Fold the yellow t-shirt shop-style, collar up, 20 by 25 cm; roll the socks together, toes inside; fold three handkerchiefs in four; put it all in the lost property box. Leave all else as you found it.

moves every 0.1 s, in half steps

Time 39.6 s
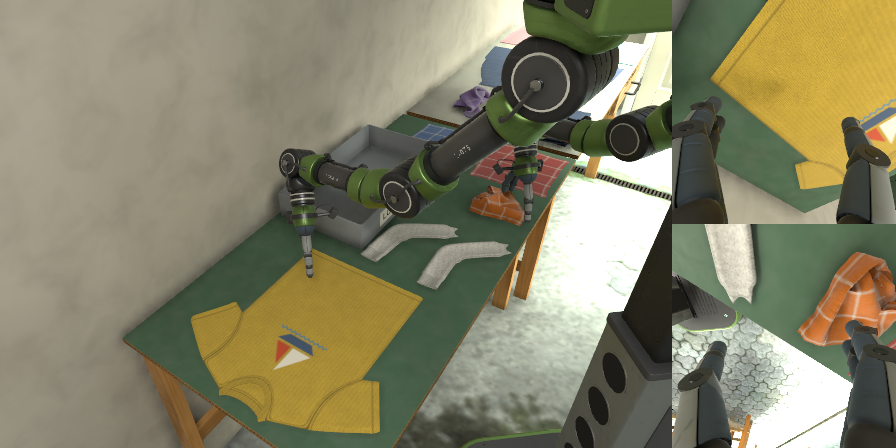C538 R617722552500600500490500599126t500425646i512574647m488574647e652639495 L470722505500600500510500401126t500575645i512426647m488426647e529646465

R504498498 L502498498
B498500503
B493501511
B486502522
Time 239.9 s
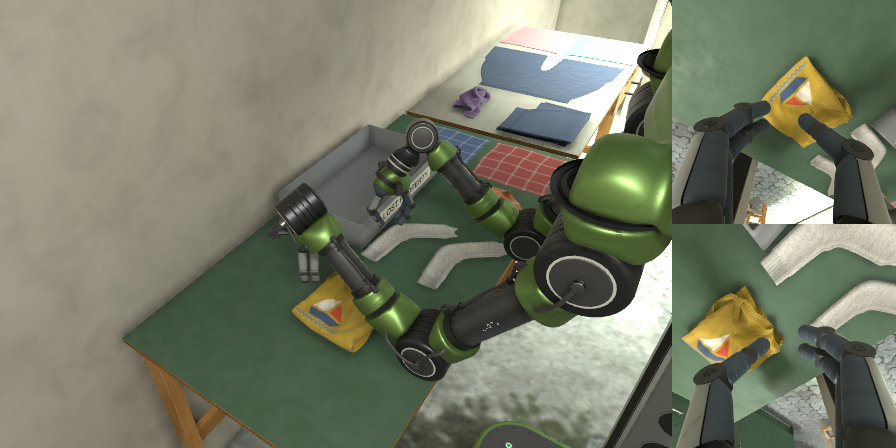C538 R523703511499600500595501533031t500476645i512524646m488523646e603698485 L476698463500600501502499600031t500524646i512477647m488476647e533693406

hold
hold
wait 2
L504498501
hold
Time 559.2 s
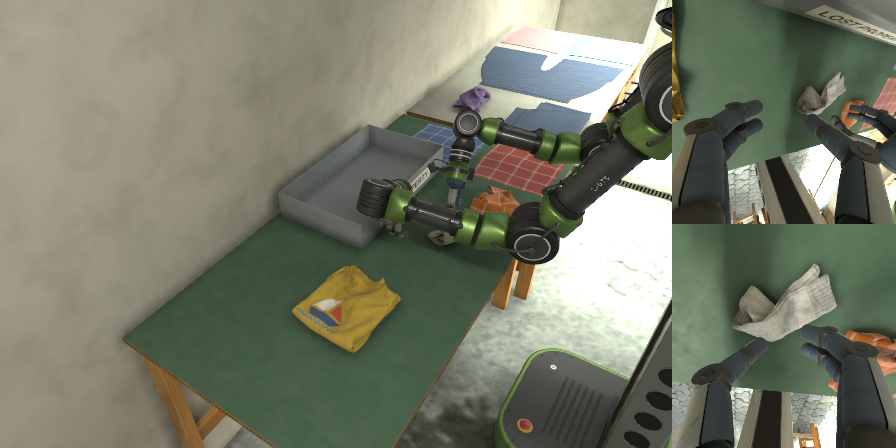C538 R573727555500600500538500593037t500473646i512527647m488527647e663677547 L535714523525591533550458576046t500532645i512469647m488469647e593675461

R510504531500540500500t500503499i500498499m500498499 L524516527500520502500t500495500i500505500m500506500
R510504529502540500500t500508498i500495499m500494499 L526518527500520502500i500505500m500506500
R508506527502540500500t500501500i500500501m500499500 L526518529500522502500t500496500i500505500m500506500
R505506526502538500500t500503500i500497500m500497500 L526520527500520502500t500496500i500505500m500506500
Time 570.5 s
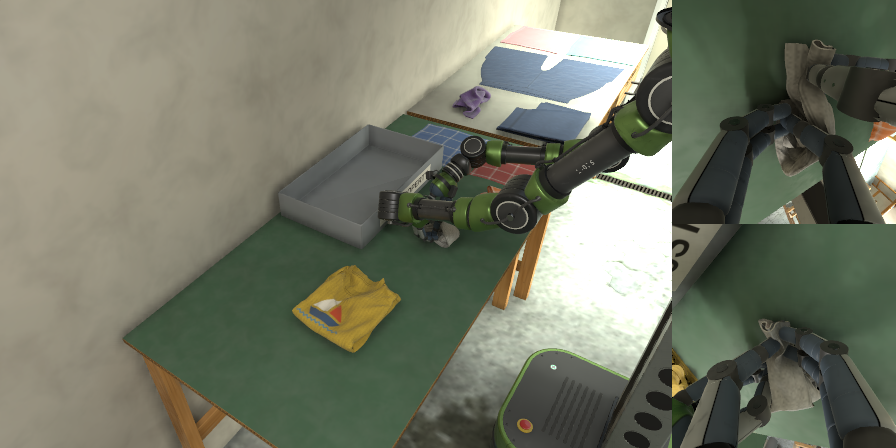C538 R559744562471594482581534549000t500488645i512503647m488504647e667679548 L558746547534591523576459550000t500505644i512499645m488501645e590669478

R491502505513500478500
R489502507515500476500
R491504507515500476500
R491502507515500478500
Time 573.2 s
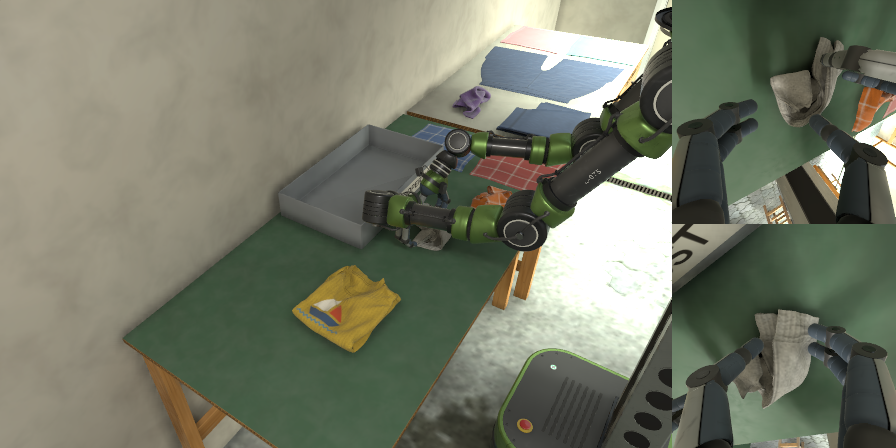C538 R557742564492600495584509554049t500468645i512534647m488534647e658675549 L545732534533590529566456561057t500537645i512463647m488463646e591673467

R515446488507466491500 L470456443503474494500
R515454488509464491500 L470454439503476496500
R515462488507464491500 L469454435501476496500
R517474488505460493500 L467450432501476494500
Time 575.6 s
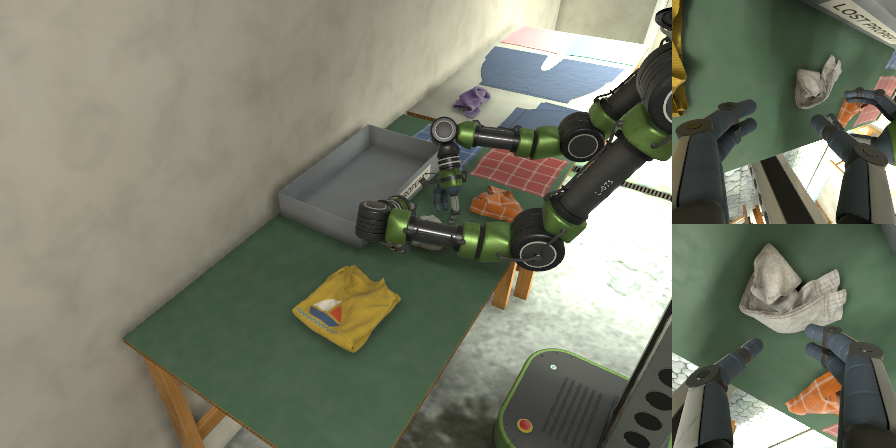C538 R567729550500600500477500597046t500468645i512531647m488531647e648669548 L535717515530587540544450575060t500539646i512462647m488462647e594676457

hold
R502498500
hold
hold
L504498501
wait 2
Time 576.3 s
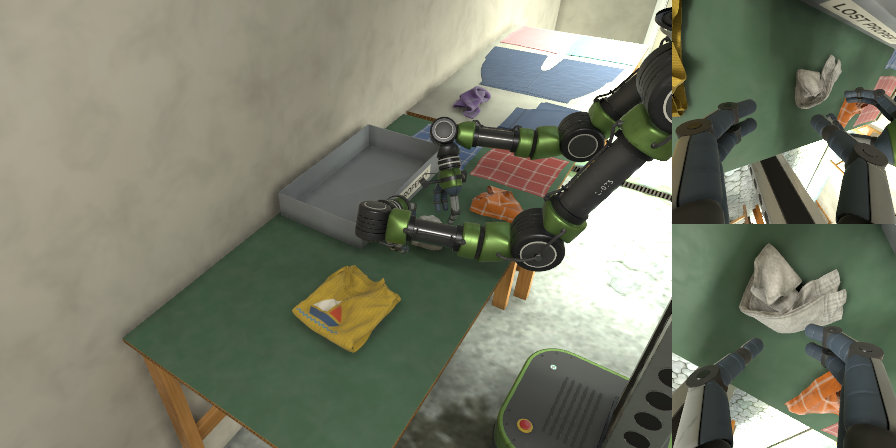C538 R567729550500600500477500597046t500468645i512531647m488531647e647669547 L535717515530587540544450575060t500539646i512462647m488462647e594676457

R512496513496508501500t500505500i500494500m500495500 L511500525495506505500t500495500i500505500m500505500
R519492524492516499500 L518504546491514511500
R527490535488524500500t500505500m500495500 L525506565488518516500t500495500i500505500m500505500
R529488539486526500500t500505500i500494500m500495500 L527508571488520516500t500495500i500505500m500505500
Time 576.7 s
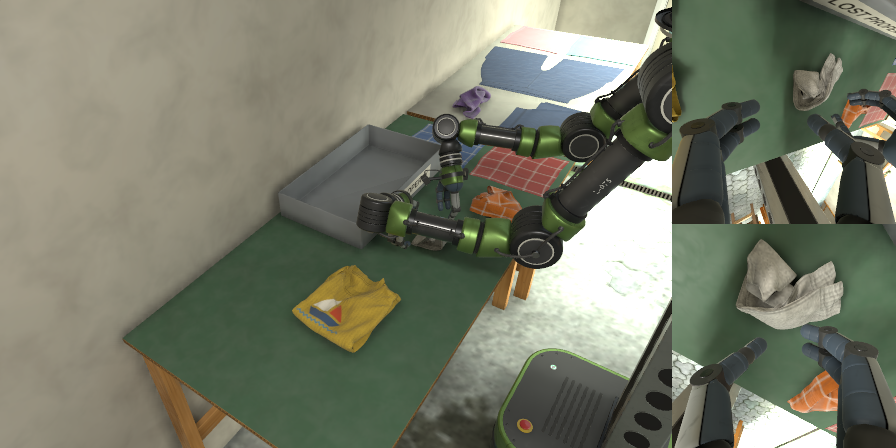C538 R569728552500600497484504599037t500473645i512526647m488527647e650670549 L537718520528589536550455574051t500534646i512466647m488466647e594676460

R529488539484528500500t500505500i500494500m500495500 L529510571488520516500t500499500i500501500m500501500
R529488539484528500500t500505500i500494500m500495500 L529512569488520516500t500496499i500503499m500503499
R529490537484528500500t500505500i500494500m500495500 L529514567488520516500t500498500i500503500m500503500
R527490537486526500500t500505500i500494500m500495500 L529514565488520516500t500495499i500503500m500503500
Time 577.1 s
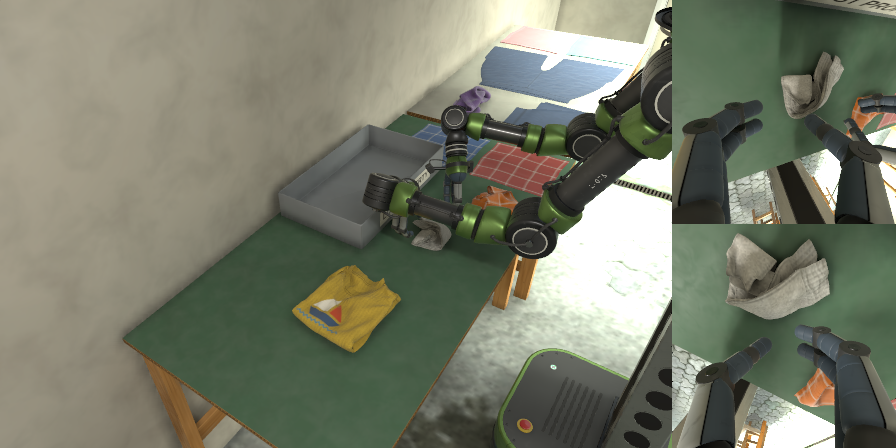C538 R573726559499599488499512599025t500478645i512520647m488521647e655673552 L541721531524594526562465570045t500531645i512469646m488469646e595675466

R529490537486526500500t500505500i500494500m500495500 L529516565488522516500t500491498i500507499m500507499
R527490537486526500500t500505500i500494500m500495500 L530516563488520516500t500498500i500501500m500501500
R527490537484530502500t500505500i500494500m500495500 L533520564488520516500t500503501
R527492537484532504500t500505500i500494500m500495500 L533520564488518516500
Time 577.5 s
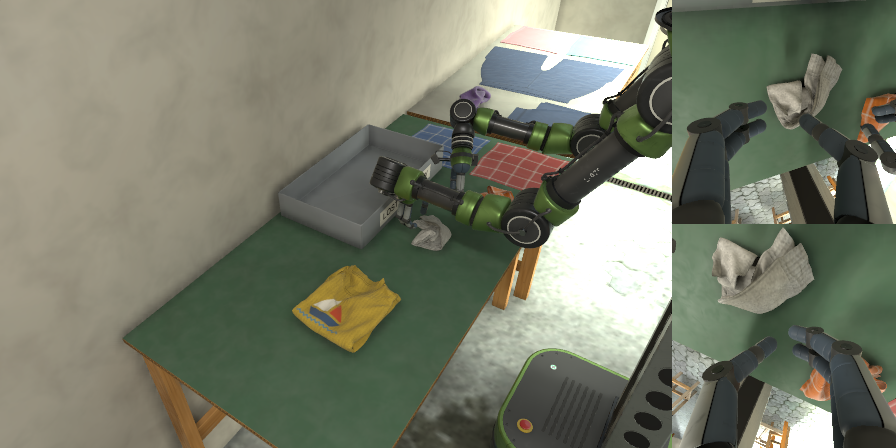C538 R577725564496598480514521597013t500484645i512513647m488516647e660675554 L545724541518597517572475564038t500527645i512473646m488473646e595673472

R527492537485534506500t500505500i500494500m500495500 L535522568490518515500
R527492539485534506500t500505500i500494500m500495500 L535524568490516513500t500501500
R525494539485534506500t500505500i500495500m500495500 L537528570490518513500
R525494539483534506500t500505500m500495500 L535530568490516513500
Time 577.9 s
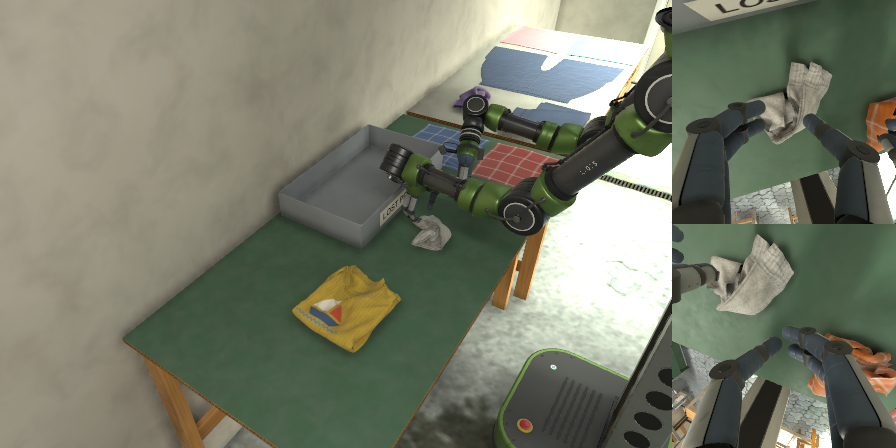C538 R581724570490596473529528591002t500489645i512507647m488511647e667677555 L550727551512599510579484559042t500530646i512472646m488472646e595671480

R523494537483534506500t500505500m500494500 L534532562490518513500
R523494537483534506500t500501499i500497499m500498499 L531534554490518515500
R521494540485534506500t500505498i500495498m500496498 L526534543490518515500
R521494538487532506500t500508496i500492496m500494497 L520536532492516513500
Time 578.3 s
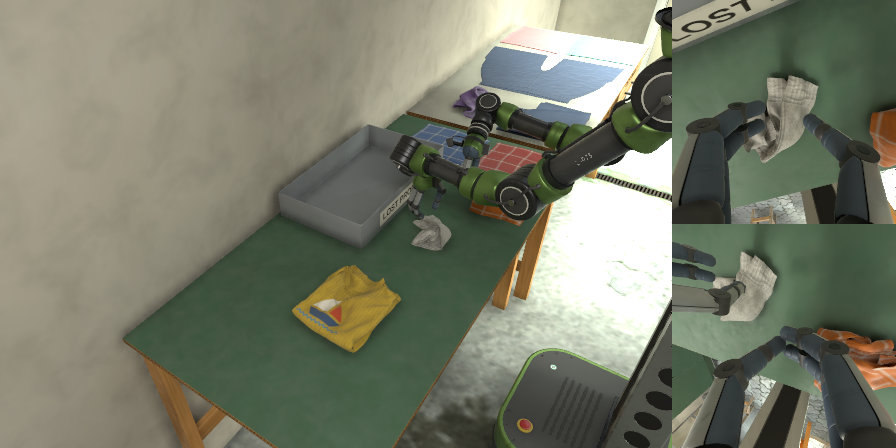C538 R585723577480592466546539579000t500494645i512504647m488506646e672679556 L556734562504600502586495550042t500530645i512472646m488472646e596667488

R516496526491524505500t500510496i500492496m500493497 L513540521495510509500
Rt500503499i500497499m500498500 L509544511
Rt500501500i500499499m500500501 L506546503500502502500
Rm500499500 L504544499
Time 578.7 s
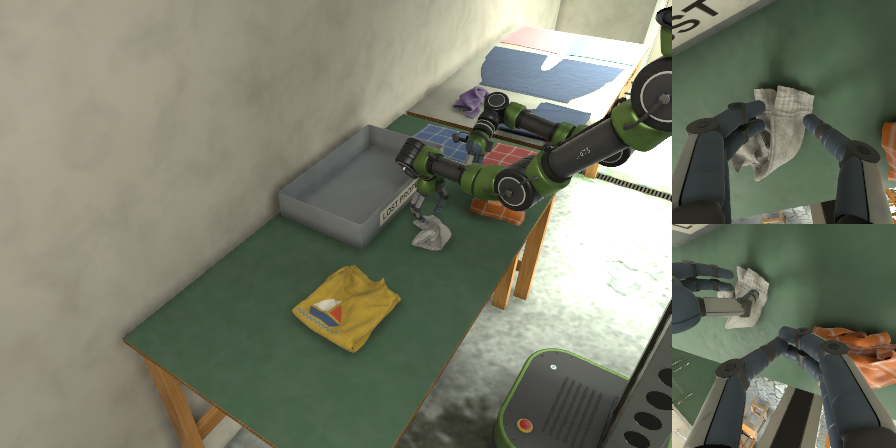C538 R586722580474590465553544573000t500496644i512503646m488504646e676680555 L557740565500600500589500546042t500530645i512472646m488472646e595665492

Ri500498499m500499499 L502538498
Rm500499499 L502530498
L502518498
L502508498
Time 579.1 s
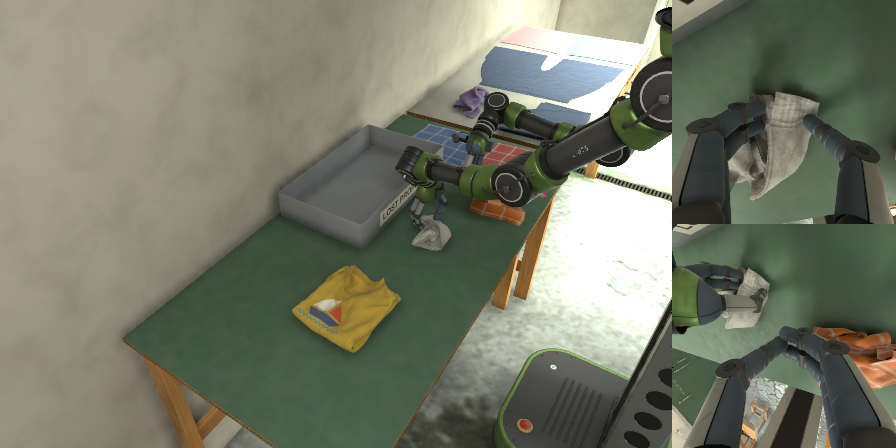C538 R586722580474590465553544572000t500495645i512504646m488505646e676680555 L557746565500600500589500546041t500530645i512472646m488472646e594663493

hold
Li500499501
Lm500499501
hold
Li500498501
Lt500496501i500503501m500503501
Lt500496500i500504500m500505500
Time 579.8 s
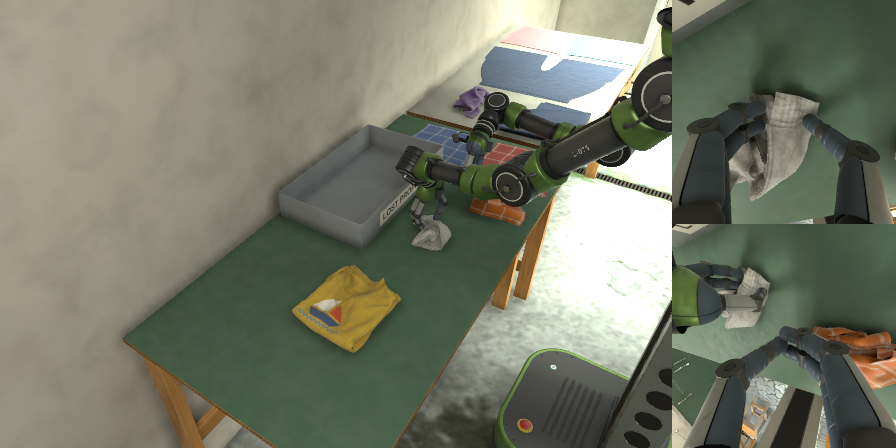C538 R586722580474590465553544573000t500495645i512504646m488505646e675680555 L557746565500600500589500546039t500529646i512473647m488472647e594663493

L502506498t500495500i500505500
Lt500494500i500505500m500506500
Li500504500m500505500
Lt500495500i500504500m500505500
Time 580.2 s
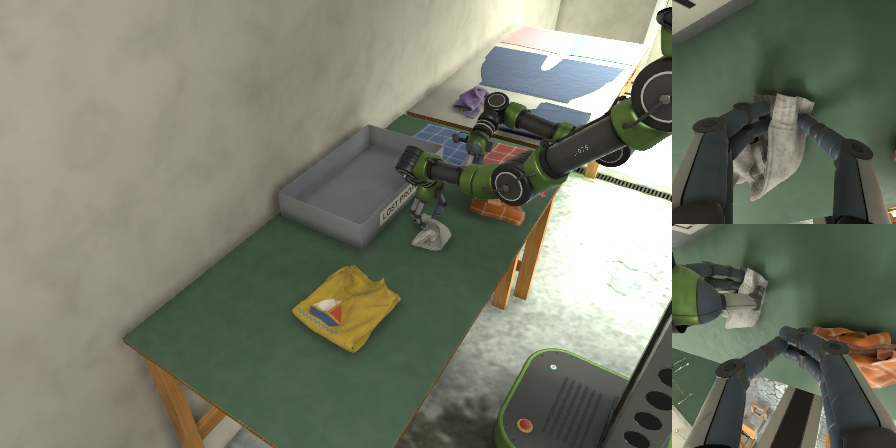C538 R586722580474590465553544573000t500495645i512504646m488505646e675680555 L557746565500600500589500546028t500523646i512477646m488478646e594663493

Lt500495500i500504500m500505500
Lt500495500i500504500m500505500
Lt500495500i500504500m500504500
Lt500495500i500504500m500504500
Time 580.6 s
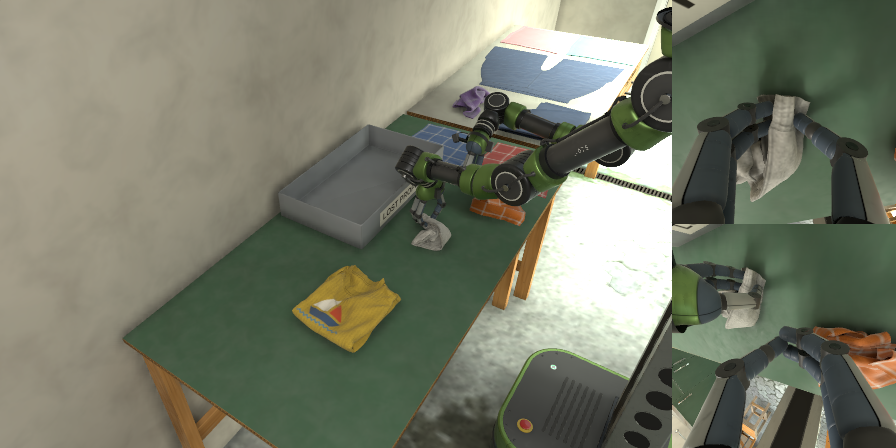C538 R586722580474590465553544573000t500495645i512504646m488505646e675680555 L557746565500600500589500546018t500518645i512482646m488483646e594663493

Lt500495500m500504500
Lt500496500i500503500m500504500
Lt500496501i500503501m500504501
Lt500496501i500503501m500504501
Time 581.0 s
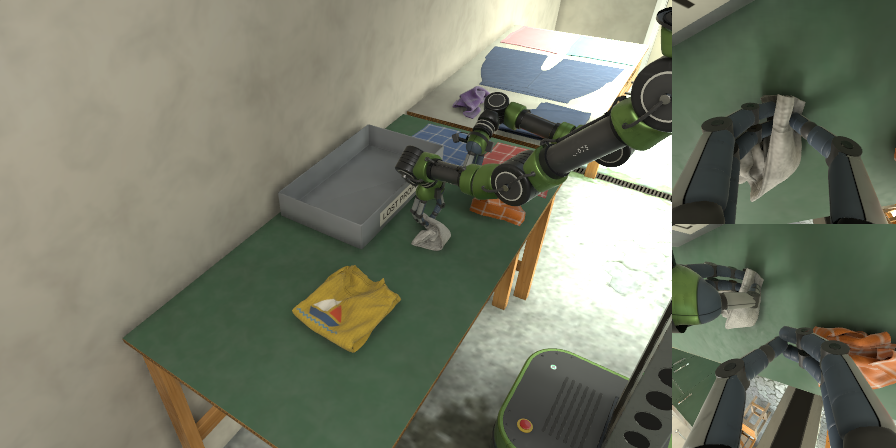C538 R586722580474590465553544573000t500495645i512504646m488505646e675680555 L557746565500600500589500546010t500513645i512485646m488487647e594663493

Lt500496500i500503500m500504500
Lt500494500i500505500m500505500
Lt500494500m500506500
Lt500499500i500504500
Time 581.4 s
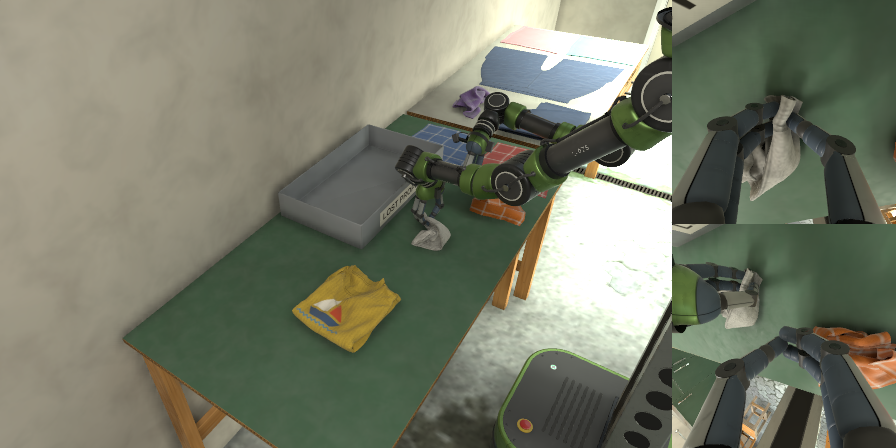C538 R586722580474590465553544573000t500495645i512504646m488505646e675680555 L557746565500600500589500546004t500509646i512488647m488490647e594663493

Li500505500m500501499
Li500506500
hold
Li500506500
Lt500496498i500503498m500503499
Lt500491496i500506497m500507498
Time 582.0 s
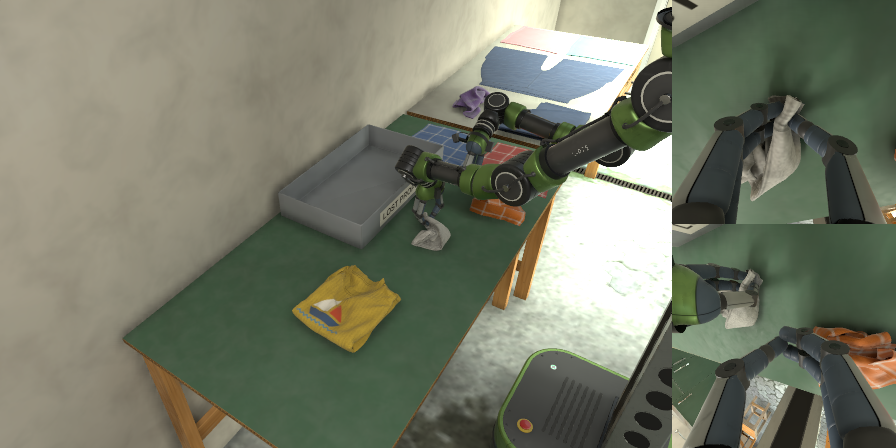C538 R586722580474590465553544573000t500495645i512504646m488505646e675680555 L557746565500600500589500546002t500510646i512492647m488490647e594663493

Lt500486494i500509496m500511496
Lt500486494i500510496
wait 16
L503494496500500500500
L505484493502498502500
L505472493
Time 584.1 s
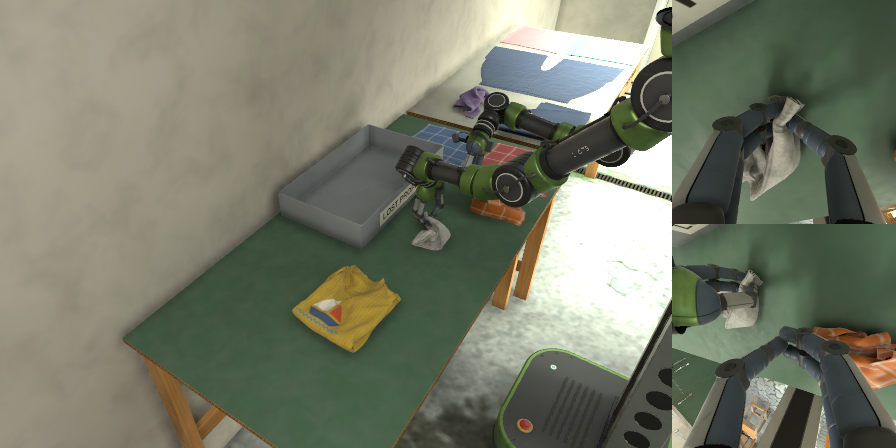C538 R586723580474590465553544572000t500495645i512504646m488505646e676680555 L557746565499600500589500546000t500508645i512492646m488491646e595664493

L505462491506496503500
L507456489508494503500
L506452483512492502500
L507450479514492502500
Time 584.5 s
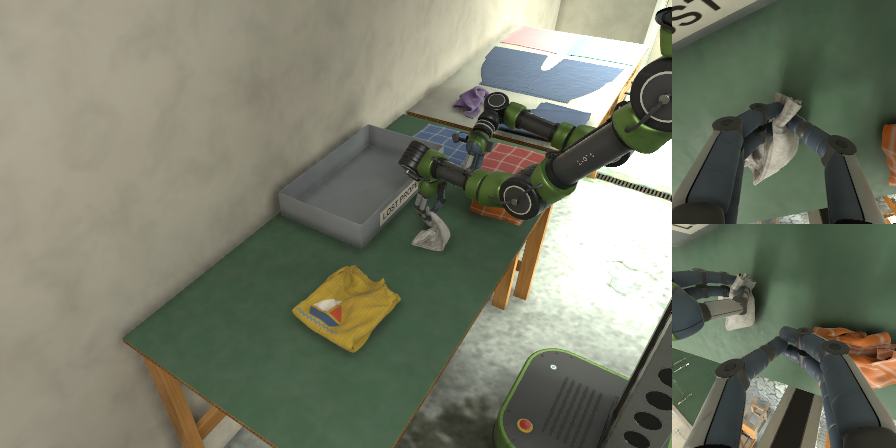C538 R586722580474590465553544572000t500495645i512504646m488505646e676680555 L558739564498600505587500549000t500508645i512492646m488491646e599669487

L509448473517492504500
L512450468515492504500
L512454466517490504500
L514460466517492504500
